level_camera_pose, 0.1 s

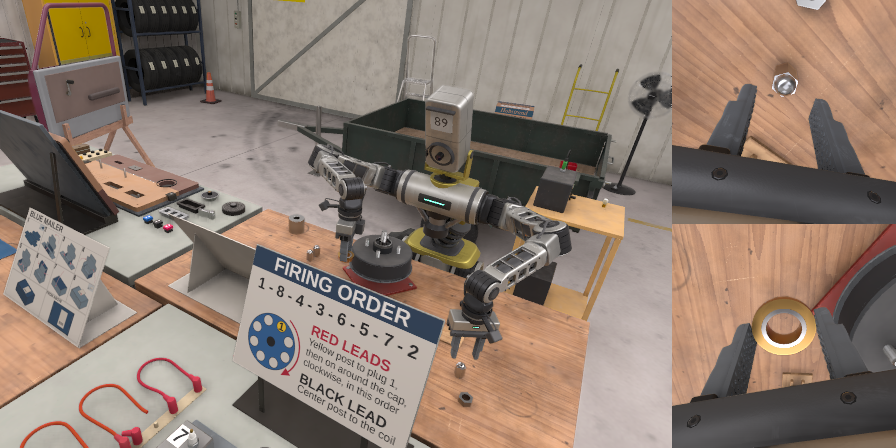R 69 683 1097, -1 100 0, 28 0 96, 49. L 371 784 806, 0 100 0, -100 0 1, 45. Base. Camera 865, 3 47 88, 100 -6 0
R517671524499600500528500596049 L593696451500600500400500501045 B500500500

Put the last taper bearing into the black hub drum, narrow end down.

R526665533500600500515500599039
